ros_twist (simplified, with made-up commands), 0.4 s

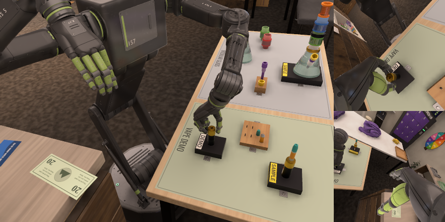R 340 -338 428, 0 0 -100, 100 0 0, 96, tips 15 -12 123, 21 106 124, 4 106 125, -13 107 122, -28 104 102. L 451 -19 96, 27 6 -96, 94 21 28, 30, tips 15 -25 124, 23 -70 126, 6 -69 125, -10 -42 56, -22 -42 51. Base. Camera 838 -587 738, -57 53 -63, 72 69 -7

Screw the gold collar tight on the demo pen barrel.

right_twist: {linear: {x: 0.000, y: 0.000, z: 0.000}, angular: {x: 0.00, y: 0.00, z: 0.00}}
right_gripper: {position: 0.096}
right_thumb: {thumb_x: 0.000, thumb_y: 0.000, thumb_z: 0.000}
right_index: {index_x: 0.000, index_y: 0.000, index_z: 0.000}
right_middle: {middle_x: 0.000, middle_y: 0.000, middle_z: 0.000}
right_ring: {ring_x: 0.000, ring_y: 0.000, ring_z: 0.000}
right_little: {little_x: 0.000, little_y: 0.000, little_z: 0.000}
left_twist: {linear: {x: 0.001, y: -0.001, z: 0.001}, angular: {x: -0.01, y: 0.01, z: 2.11}}
left_gripper: {position: 0.031}
left_thumb: {thumb_x: 0.000, thumb_y: 0.000, thumb_z: 0.000}
left_index: {index_x: -0.001, index_y: -0.004, index_z: 0.000}
left_middle: {middle_x: 0.000, middle_y: 0.000, middle_z: 0.000}
left_ring: {ring_x: 0.001, ring_y: 0.001, ring_z: 0.003}
left_little: {little_x: 0.000, little_y: 0.000, little_z: 0.000}
cmd_vel: {linear: {x: 0.000, y: 0.000}, angular: {z: 0.000}}
